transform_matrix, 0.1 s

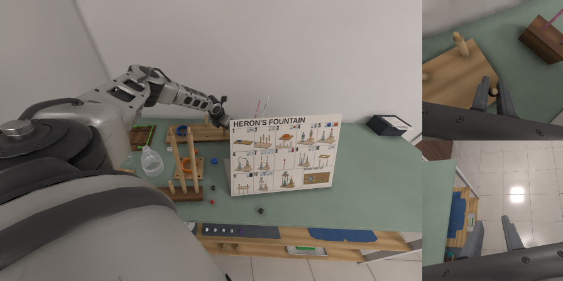R 338 -446 403, 47 -33 -82, -57 -82 0, 31. L 597 449 79, 53 4 -85, 7 -100 0, 13. Base. Head 45 43. Camera 98 58 573, 51 51 -69, 71 -71 0
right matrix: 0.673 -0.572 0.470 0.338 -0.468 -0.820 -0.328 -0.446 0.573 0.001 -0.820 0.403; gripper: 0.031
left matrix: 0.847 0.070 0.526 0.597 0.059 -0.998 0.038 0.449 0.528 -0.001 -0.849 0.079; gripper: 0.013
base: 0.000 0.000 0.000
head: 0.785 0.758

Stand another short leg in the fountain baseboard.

right matrix: 0.672 -0.572 0.470 0.338 -0.468 -0.820 -0.328 -0.446 0.573 0.001 -0.820 0.403
left matrix: 0.850 0.070 0.522 0.597 0.057 -0.998 0.041 0.449 0.524 -0.005 -0.852 0.070; gripper: 0.000
head: 0.783 0.758
